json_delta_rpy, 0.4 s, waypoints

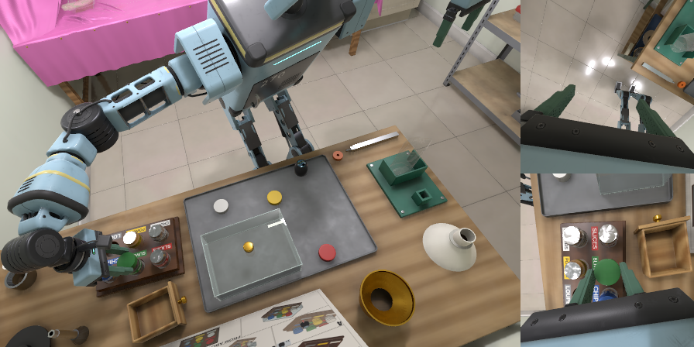R 372 -681 101, 5 33 -94, 99 -13 0, 44. L 395 366 281, 0 0 -100, 0 -100 0, 110. Base. Camera 733 -456 769, -47 24 -85, 55 83 -8

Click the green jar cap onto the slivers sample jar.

{"right": {"position": {"x": -0.1, "y": -1.8, "z": -6.6}, "grip": 0.27}}
